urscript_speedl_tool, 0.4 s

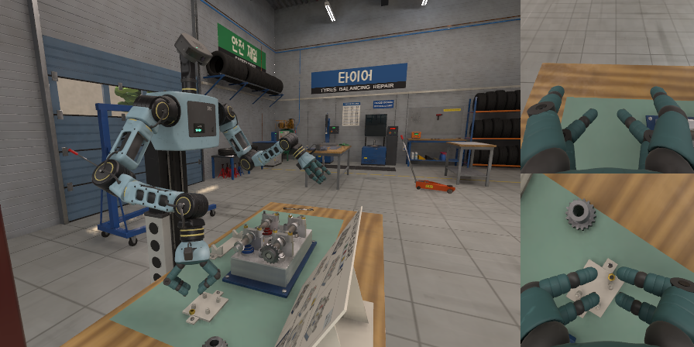R -168 404 585, 5 95 -30, -99 0 -15, 20, tips 19 -18 109, 19 18 109, -19 18 109, -19 -18 109. L 273 218 1139, 66 71 -26, -38 2 -92, 112, tips 19 66 131, 19 -66 131, -19 -22 132, -19 23 131. Base. Camera 463, 0 17 99, 100 1 0

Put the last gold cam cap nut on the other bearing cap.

speedl(in_tool([0.005, 0.011, 0.022, -0.02, 0.02, 0.06]), a=5) # right
rq_move(207) # right
set_thumb([0.000, 0.000, 0.000]) # right
set_index([0.000, 0.000, 0.000]) # right
set_middle([0.000, 0.000, 0.000]) # right
set_ring([0.000, 0.000, 0.000]) # right
speedl(in_tool([0.000, 0.000, 0.000, 0.00, 0.00, 0.00]), a=5) # left
rq_move(0) # left
set_thumb([0.000, 0.000, 0.000]) # left
set_index([0.000, 0.000, 0.000]) # left
set_middle([0.000, 0.000, 0.000]) # left
set_ring([0.000, 0.000, 0.000]) # left
set_base([0.000, 0.000, 0.000])
